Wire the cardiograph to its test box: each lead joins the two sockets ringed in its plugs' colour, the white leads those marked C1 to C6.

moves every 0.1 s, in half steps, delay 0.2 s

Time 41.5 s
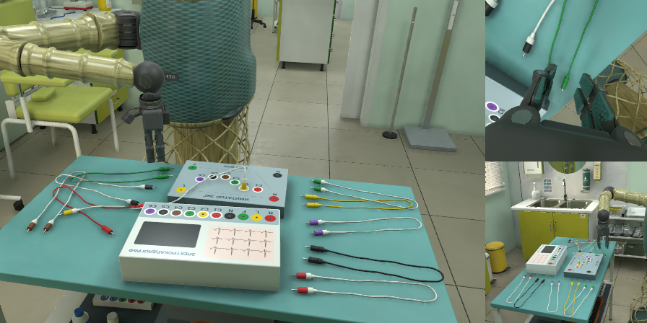C528 R434645537500600500475500597044e316571548

R499512502500502500478
R498524506500504500500
R499534508500506500500
R500540506500506500500
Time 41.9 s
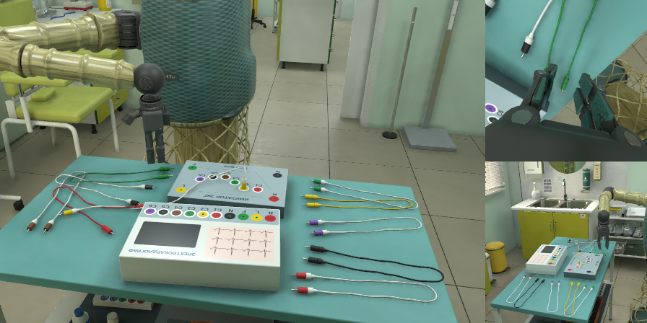C528 R434648537500600500477500597025e316572548

R500538504
R499532502e499528497
R500528500e496524500
R500524500
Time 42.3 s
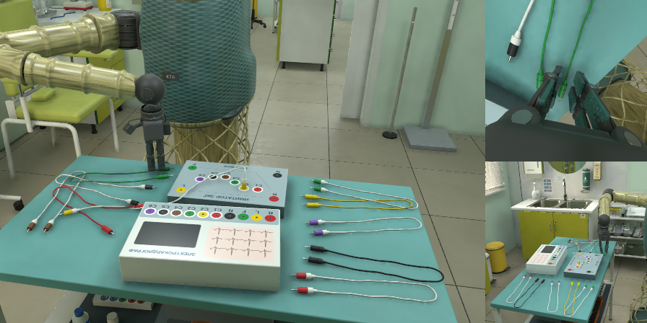C528 R434656538500600500479500598022e316577547

R500512500
R500506500500500500490
R500506500500500500490
R500506500500500500490
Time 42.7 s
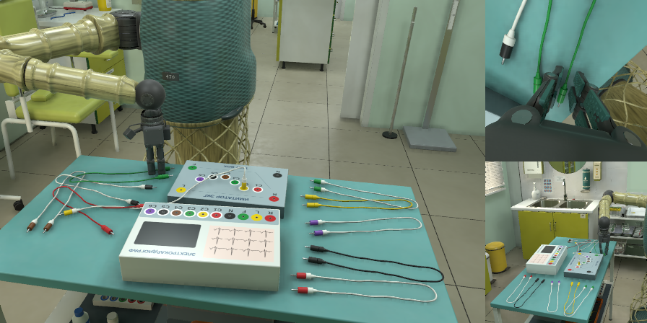C528 R433658538500600500479500598022e316579547

R502504501500500500487
hold
hold
hold
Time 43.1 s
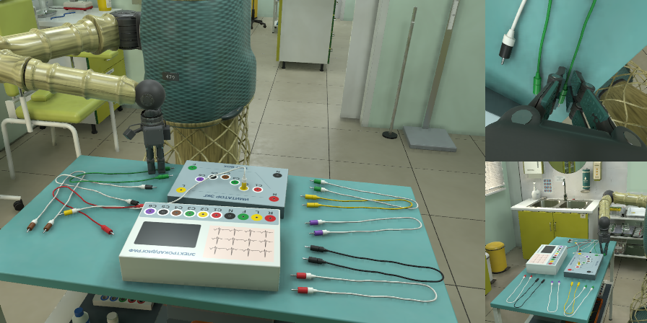C528 R433658538500600500479500598012e316579547

hold
R500492500
R501478498499498502500
R503462499499494508500
R505452498496486516500
R509448495492478525500
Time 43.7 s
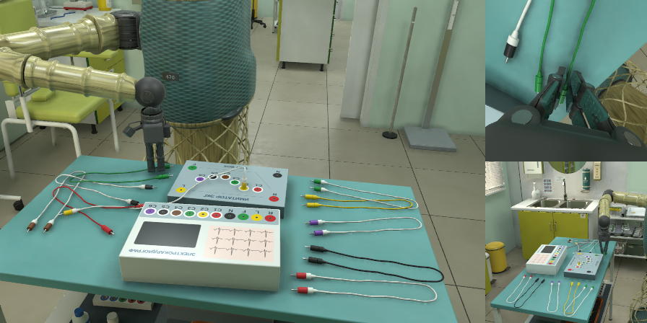C528 R433654538498600499477500597012e317575546

R509448493489472532500e574430461
R512444492486466540500e593418458
R517442490481462542500e605412461
R525446486477462540500
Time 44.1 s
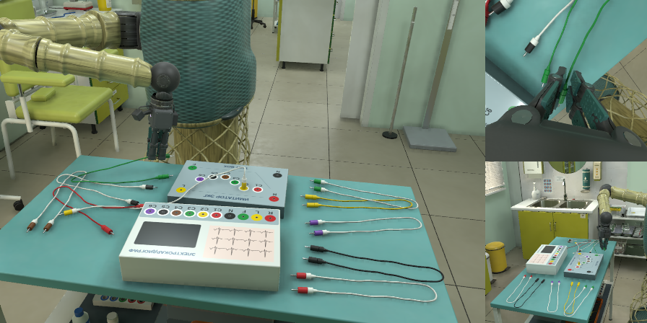C528 R435642536477597489458500591012e332560539

R531456482475462540500
R538468477472462536500
R548476472468460535500
R556484469466460531500
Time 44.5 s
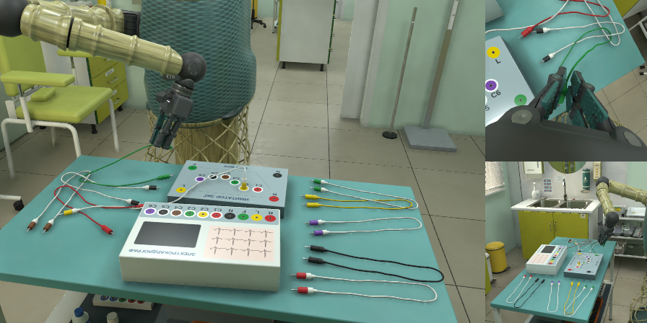C528 R442633532458583463434500575012e356542533

R559488468464460529500
R555492471467464523500e629430512
R549496475469468518500e623430522
R546502478475474514500e596462513
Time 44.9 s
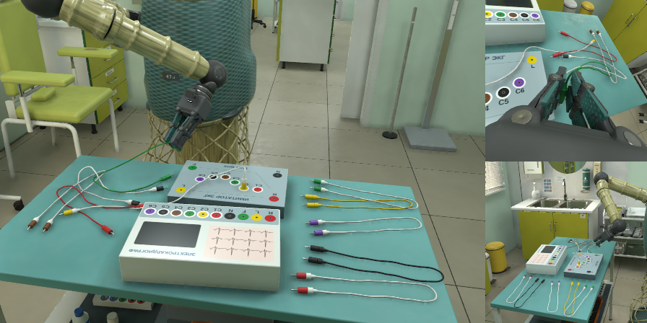C528 R454630525457559432415500553012e384529532

R538512481482482508500e569494505
R523520486490490504500e545510497
R511520494e523512496
R504512500498498499500e508506497
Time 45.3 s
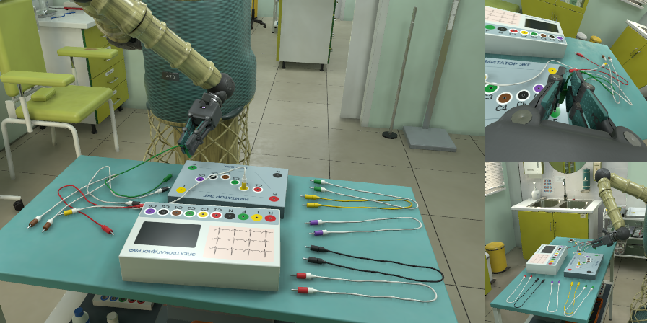C528 R462632521463545419409500541012e401525534

hold
R500500500
hold
hold
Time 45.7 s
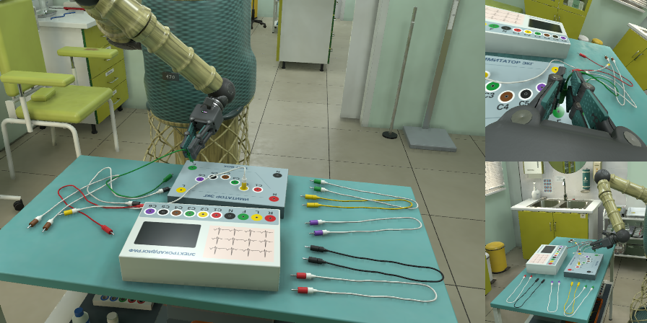C528 R462634521464545418408500540012e402526534

R498504506
R494510508
R497514507
R499516502
